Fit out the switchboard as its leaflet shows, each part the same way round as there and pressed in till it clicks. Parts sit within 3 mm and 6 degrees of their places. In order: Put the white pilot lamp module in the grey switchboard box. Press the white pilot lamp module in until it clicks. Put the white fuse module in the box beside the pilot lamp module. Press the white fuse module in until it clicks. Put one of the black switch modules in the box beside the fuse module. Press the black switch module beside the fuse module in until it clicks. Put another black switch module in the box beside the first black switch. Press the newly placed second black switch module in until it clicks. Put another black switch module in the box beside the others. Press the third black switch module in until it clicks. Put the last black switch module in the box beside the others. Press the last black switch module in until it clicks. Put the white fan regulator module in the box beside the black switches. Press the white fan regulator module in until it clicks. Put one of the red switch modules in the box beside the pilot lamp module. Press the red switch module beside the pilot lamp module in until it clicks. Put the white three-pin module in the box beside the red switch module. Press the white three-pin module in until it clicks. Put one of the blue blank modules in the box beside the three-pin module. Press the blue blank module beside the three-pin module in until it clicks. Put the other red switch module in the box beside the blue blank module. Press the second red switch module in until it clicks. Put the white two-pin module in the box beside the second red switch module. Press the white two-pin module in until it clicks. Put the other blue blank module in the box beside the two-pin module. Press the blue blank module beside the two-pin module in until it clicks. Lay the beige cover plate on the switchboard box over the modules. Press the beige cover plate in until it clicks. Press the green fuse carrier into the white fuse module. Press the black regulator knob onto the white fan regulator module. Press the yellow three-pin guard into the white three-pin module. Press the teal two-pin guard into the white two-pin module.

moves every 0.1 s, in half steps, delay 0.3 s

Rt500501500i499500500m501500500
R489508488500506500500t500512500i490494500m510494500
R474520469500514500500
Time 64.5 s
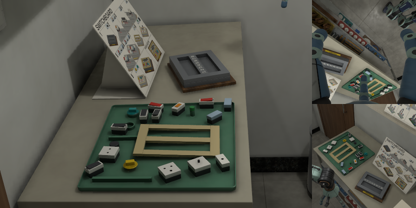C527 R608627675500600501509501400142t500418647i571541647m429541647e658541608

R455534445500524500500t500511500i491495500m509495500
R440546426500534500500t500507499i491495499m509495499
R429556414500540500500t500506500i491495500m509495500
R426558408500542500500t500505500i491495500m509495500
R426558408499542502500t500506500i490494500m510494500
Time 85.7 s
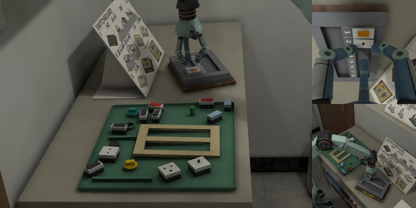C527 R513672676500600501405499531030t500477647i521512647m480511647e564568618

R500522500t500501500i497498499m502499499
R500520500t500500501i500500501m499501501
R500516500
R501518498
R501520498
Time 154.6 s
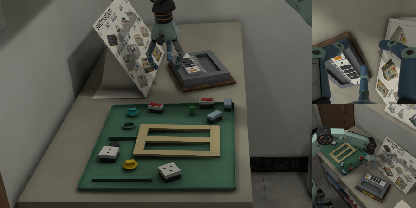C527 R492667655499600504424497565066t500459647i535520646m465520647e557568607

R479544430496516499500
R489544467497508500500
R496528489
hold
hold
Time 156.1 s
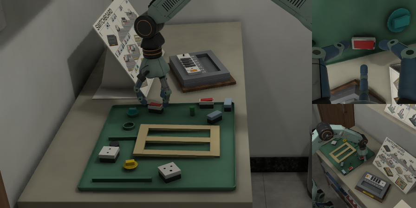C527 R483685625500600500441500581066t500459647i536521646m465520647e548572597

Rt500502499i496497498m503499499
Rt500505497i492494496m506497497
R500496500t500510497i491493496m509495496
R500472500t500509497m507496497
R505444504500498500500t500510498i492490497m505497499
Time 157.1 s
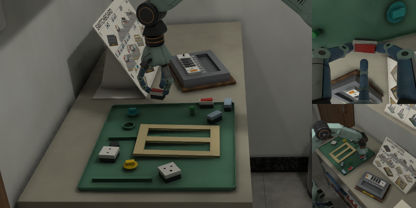C527 R487674629500600500437499578040t500469646i527519646m482510643e553567597

R591498593500466497500
R591500596501466498500
R588500594500468500500
R586504589500468500500
R582508583501470498500
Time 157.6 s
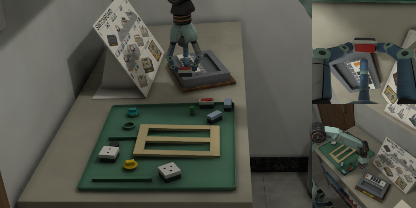C527 R510668653500600500417500556040t500469646i528518646m483510643e565559604

R561514561503478500500
R537518540503486500500
R517512517i493487496
R506504505501498498500
R500500500
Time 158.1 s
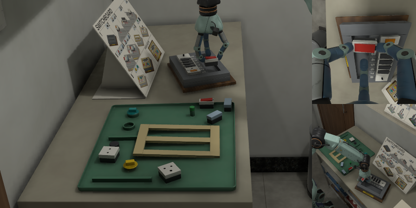C527 R531670674499600501406499533040t500469646i528518646m483510643e573559614

hold
hold
R497504497497498497500
R497508497494496498500
R498514499496496499500
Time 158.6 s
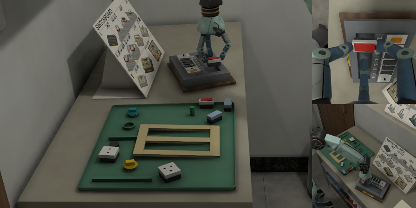C527 R532671676500600501405500531041t500468647i529517646m483510643e573560616

R500520500
R500522500
R500518500
R500514500
R500512500
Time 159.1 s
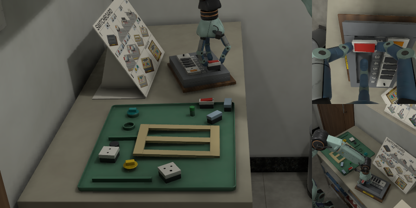C527 R532675675501600498404502529041t500468647i529517646m483510643e572562618

R500510500
R500510500t500507498i494493498
Rt500502500i498497500
Rt500499500i501500500m499501500
Rt500497500i503501500m497502500
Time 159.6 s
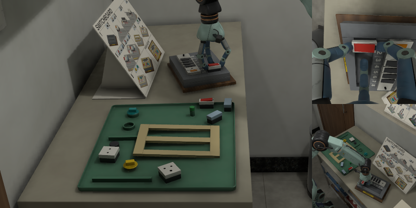C527 R532678675501600499404501529041t500468647i529517646m483510643e571563619

Rt500495500i504502500m495503501
Rt500490499i510505500m485508502
Ri508504500m485508502
Rt500496500i503502500m487507502
hold
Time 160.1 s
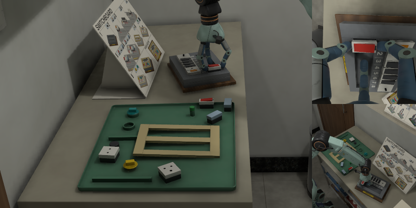C527 R532678675501600498404502529049t500464647i532519646m480512644e571564619

Rm496502501
R500498500i500499500m500500501
R500482497500502503500t500504499i496497499m505497499
R501468496500502506500t500505500i496497500m504498500
R501466493501502508500t500512500i490494500m510494500
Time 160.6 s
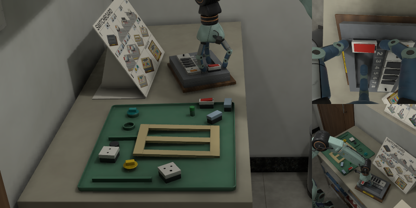C527 R532678675501600499404502529067t500458647i537522646m465520646e571564619

R499474492502504510500t500511501i490495501m509495501
R501488493t500512500i490494500m510495500
R501496498t500512500i490494500m510494500
Rt500506500i494496500m505497500
Rt500505500i496498500m504497500
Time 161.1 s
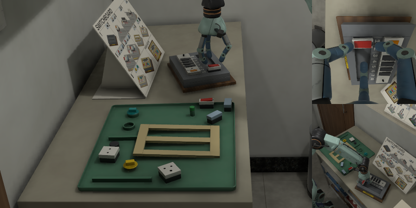C527 R532672674495600500405495531045t500470647i527516647m474515647e574559615

Ri499500500m501499500
R500506500t500505498i495497498m505497498
R500516500t500501500i499499500m501500500
R500520500t500503499i497498499m503498499
R500520500t500499501i501500501m499501501
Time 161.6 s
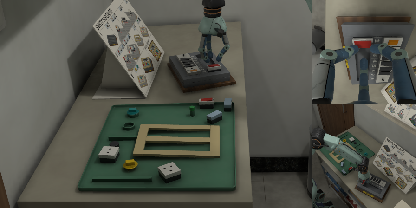C527 R532671674495600500405495531027t500479647i520512647m481510647e575558615

R500520500i499500501
R501524498
R500528500t500497501
R500526500
R500526500500500500500
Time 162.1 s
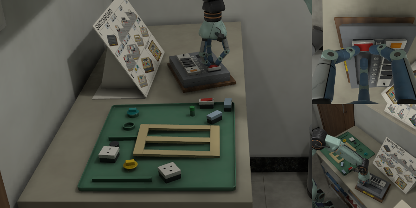C527 R532675674495600500405495531022t500482646i517511646m483510646e573560616

Rt500497502i502500502
Rt500496502
Rt500497502m501499500
Rt500498501i501500501m502499499
R500506500t500502499i497498499m506496497
R498478499t500505499i494496498m509495496
R489456467503488500500t500501500i497498499m504498498
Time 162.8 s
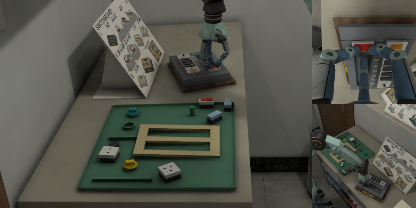C527 R532676673494600499405494531022t500482645i516510645m483510647e573561617

R477448424502474501500t500488501i509505501m490506501
R468460394502464501500t500477502i521512503m477513503
R464480383502458501500t500477502i522512503m477513503
R463494379500456500500
R464498378500456500500t500494500m492505500
